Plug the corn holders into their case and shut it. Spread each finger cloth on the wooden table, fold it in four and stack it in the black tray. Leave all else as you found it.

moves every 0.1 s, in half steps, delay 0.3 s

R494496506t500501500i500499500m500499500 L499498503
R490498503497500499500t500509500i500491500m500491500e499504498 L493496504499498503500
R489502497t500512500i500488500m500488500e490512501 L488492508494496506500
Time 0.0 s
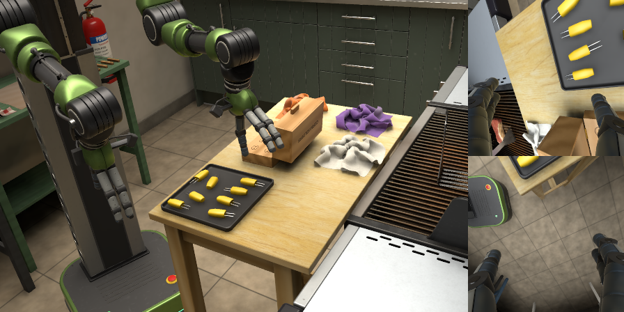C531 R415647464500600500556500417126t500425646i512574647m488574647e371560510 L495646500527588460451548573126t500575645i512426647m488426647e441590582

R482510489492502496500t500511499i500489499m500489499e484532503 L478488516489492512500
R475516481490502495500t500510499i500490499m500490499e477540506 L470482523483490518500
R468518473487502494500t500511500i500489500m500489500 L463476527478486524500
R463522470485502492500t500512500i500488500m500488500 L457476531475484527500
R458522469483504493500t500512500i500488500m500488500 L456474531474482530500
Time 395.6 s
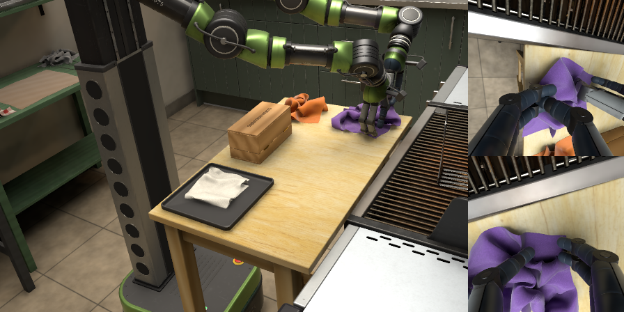C531 R577671556500600501432501427027t500478646i512522647m488523647e481592550 L592663578481594471449465421000t500490639i512506641m488504641e531592632

Rt500505500i500496500m500495500
Rt500505500i500495500m500495500
Rt500505500i500496500m500495500
Rt500505500i500496500m500495500
Rt500505500i500496500m500495500
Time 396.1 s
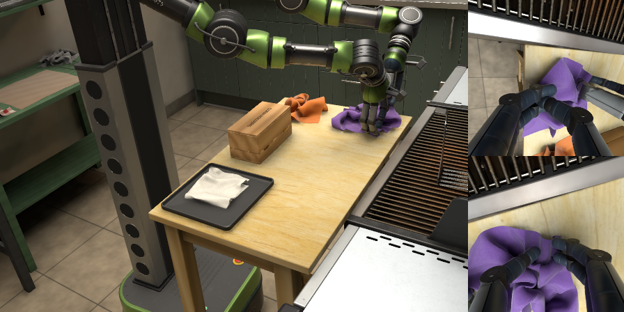C531 R577671556501600501432501427013t500485646i512516646m488516646e481592550 L592663578481594471449465421000t500490639i512506641m488504641e531592632

Rt500505500i500496500m500495500
Rt500505500i500495500m500495500
Rt500506500i500495500m500495500
Rt500506499i500495500m500494500
Rt500506500i500495500m500494500
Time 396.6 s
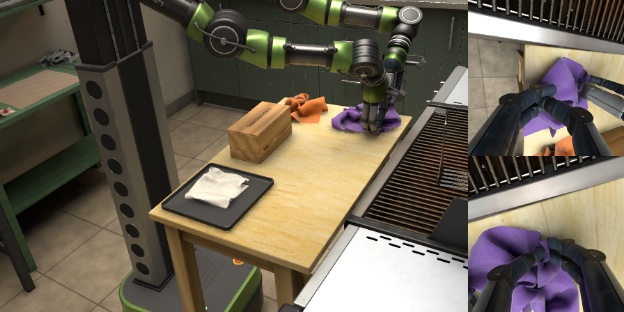C531 R577671556501600501432501427003t500491646i512511647m488510647e481593550 L592663578481594471449465421000t500490639i512506641m488504641e531592632

Rt500502499i500494499m500493499
Ri500494499m500498499
Rt500505498i500497499m500496498
Rt500517492i500489495m500487494
Rt500528483i500480489m500478488
Rt500535475i500473484m500471483
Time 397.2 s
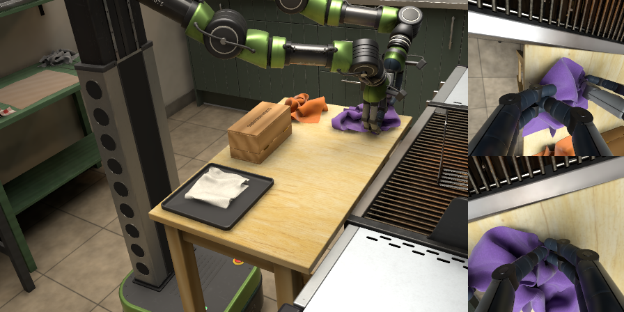C531 R577671556501600501432501427000t500494646i512506647m488506647e481592550 L592663578481594471449465421000t500490639i512506641m488504641e531592632

hold
hold
Ri500475485
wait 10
R494492500 L494494502
R494484500 L494492502
R493478498 L494488500
R493474498 L493482498501500497500
R490470495501500497500 L491478499503500497500
R489466491 L491476497505498496500
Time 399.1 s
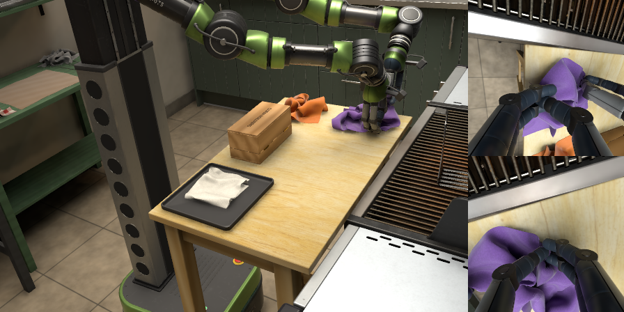C531 R577671556500600501432501427000t500496645i512504646m488505647e480593550 L592663578481594471449465421000t500490639i512506641m488504641e531593632

R486458488503500495500 L491474497504498494500
R482450485503500495500 L490470495504496494500
R480446483504500492500 L485462494506496492500
R477444482 L482454491508496491500
R477444480502500493500 L480450490508496491500
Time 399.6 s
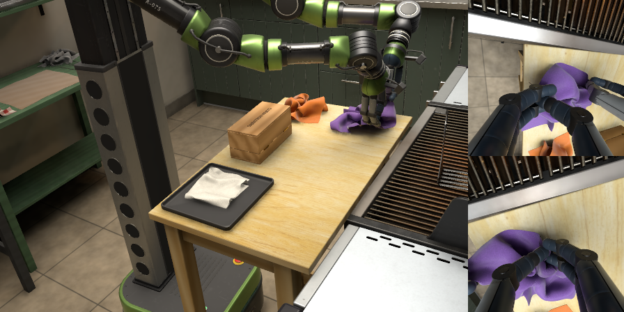C531 R576665555502600502432503427000t500496645i512504646m488505647e477598550 L591659578483595473449468420000t500490639i512506641m488504641e527597633

R476444478500500494500 L479450486506496492500
R472446478500500494500 L476448485503496491500
R471444476498500494500 L473448482503496491500
R466440473498502492500 L468444479503496491500
R463432470497502490500 L467442477503494489500
